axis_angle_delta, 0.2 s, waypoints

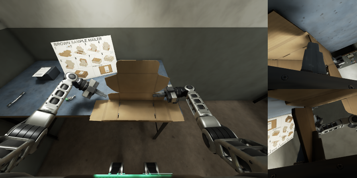R 472 -133 59, -1 99 -17, -100 -1 2, 2. L 476 191 48, -2 -73 -68, 75 -46 47, 0. Base. Head 0 49. Camera 118 0 519, 66 0 -75, 0 -100 0

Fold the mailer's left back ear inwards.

right position: -0.1 0.0 -0.2; rotation: -0.37 0.82 0.44 0.4; gripper: 0.0
left position: 2.0 -3.0 -2.0; rotation: -0.08 -0.03 -1.00 0.4; gripper: 0.1
base: 0.0 0.0 0.0
head: 0.1 0.0
